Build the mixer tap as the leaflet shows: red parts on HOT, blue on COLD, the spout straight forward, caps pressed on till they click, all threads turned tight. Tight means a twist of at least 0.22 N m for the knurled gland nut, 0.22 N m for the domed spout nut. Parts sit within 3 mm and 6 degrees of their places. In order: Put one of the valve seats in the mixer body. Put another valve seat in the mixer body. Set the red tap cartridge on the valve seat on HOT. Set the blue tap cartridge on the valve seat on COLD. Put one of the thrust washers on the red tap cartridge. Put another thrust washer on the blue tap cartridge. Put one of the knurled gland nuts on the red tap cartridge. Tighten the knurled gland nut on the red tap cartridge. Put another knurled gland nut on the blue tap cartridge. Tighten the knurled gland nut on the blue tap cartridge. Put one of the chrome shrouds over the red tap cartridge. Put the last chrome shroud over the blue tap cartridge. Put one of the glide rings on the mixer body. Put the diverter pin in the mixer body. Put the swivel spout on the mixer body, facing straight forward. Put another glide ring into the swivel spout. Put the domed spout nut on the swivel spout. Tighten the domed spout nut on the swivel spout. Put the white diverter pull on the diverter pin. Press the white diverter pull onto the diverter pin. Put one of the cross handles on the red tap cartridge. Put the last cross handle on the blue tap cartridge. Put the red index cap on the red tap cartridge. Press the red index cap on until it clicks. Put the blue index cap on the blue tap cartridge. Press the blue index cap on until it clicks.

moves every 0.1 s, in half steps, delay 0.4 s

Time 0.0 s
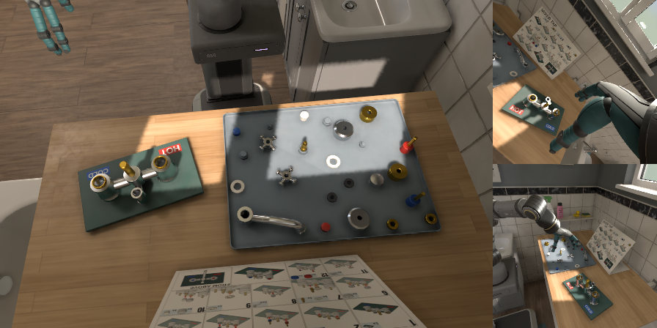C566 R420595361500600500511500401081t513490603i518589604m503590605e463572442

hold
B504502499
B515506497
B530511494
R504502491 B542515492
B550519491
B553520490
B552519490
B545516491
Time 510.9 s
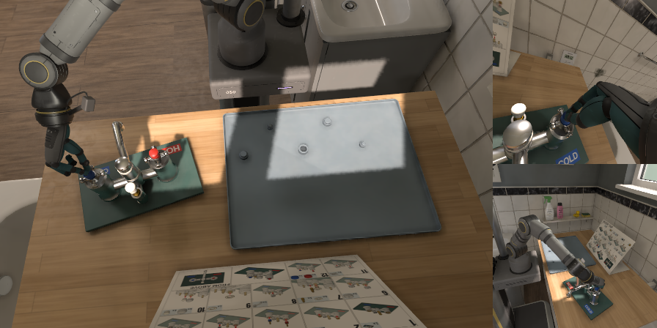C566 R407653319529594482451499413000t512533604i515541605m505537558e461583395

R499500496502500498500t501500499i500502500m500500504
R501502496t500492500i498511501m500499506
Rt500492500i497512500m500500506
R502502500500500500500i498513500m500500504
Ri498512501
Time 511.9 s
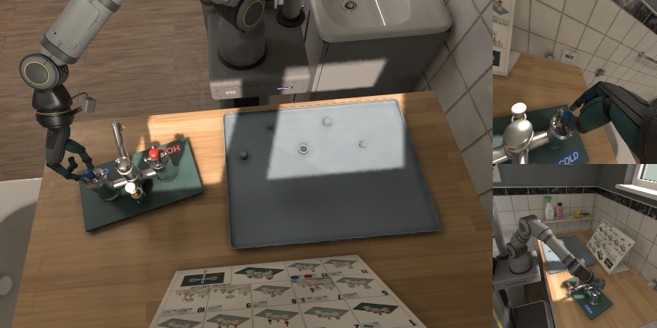C566 R407654319530594483451500413008t512526604i512555605m505536562e462583395

hold
hold
R502484498
R502466500
R503440503
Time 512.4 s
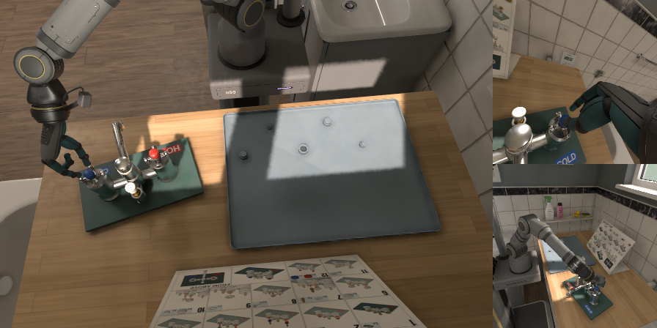C566 R407650319530594483451500413007t512525604i513554606m505536562e463582396

R506422510t500497500i500502499
R518412520t500492500i500508499
R529412535t501487500i500513500
R537422543t501483500i500517500
R539436546t500484500i500515500
R534452539
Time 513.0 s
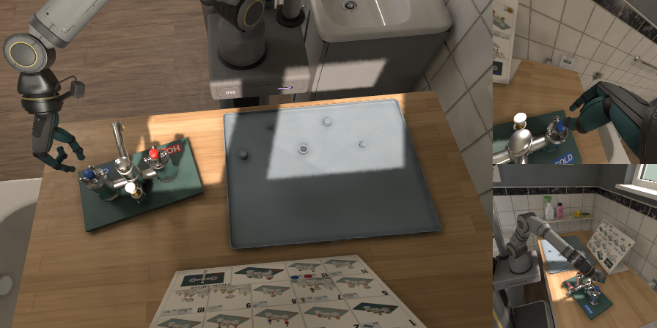C566 R408639320529594483451500413009t512524604i513554605m505536562e466579398

R524468530
R515482516
hold
R502498500
hold
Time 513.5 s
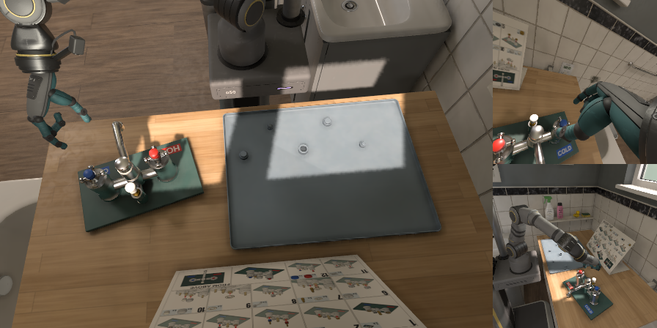C566 R415624329529594482451499413039t513504605i513575605m505536562e476573407

hold
hold
hold
hold
hold
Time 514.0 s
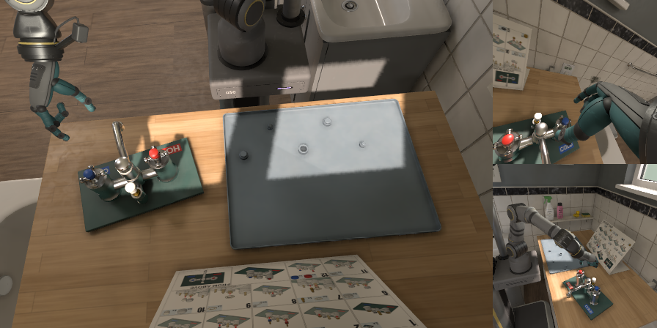C566 R417622330530594483451500413041t513503604i513575605m505536562e477572408

hold
hold
hold
hold
hold
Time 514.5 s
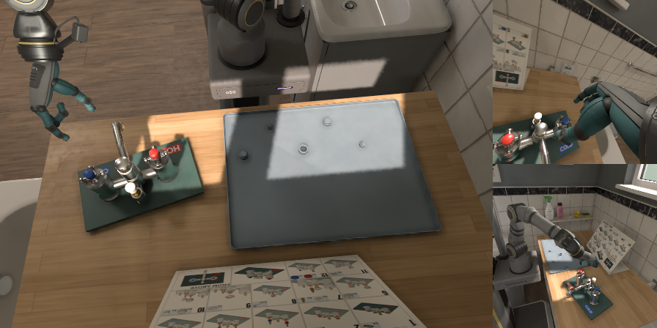C566 R417622330530594483451500413041t513503604i513575605m505536562e477572408

done
